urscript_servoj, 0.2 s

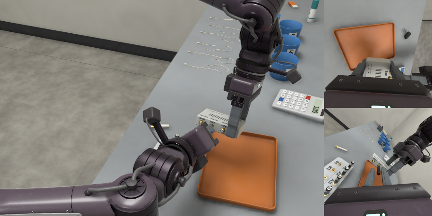R joints 36 -13 -22 53 -57 -18 133, 560 238 137, 15 93 -35, 69 16 71, 19. L joints 91 30 -116 39 -72 40 93, 619 307 114, -5 -34 -94, -14 -93 34, 64. Torso joints 815. Camera 664 -302 642, -27 73 -63, 94 34 0
servoj([0.6266, -0.2202, -0.3909, 0.9307, -0.9870, -0.3097, 2.3277]) # right
rq_move(212) # right
servoj([1.5899, 0.5236, -2.0284, 0.6780, -1.2647, 0.7035, 1.6295]) # left
rq_move(106) # left
set_torso([0.815])

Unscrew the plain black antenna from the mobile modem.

servoj([0.6251, -0.2194, -0.3916, 0.9323, -0.9857, -0.3073, 2.3228]) # right
rq_move(255) # right
servoj([1.5908, 0.5228, -2.0298, 0.6772, -1.2671, 0.7055, 1.6290]) # left
rq_move(129) # left
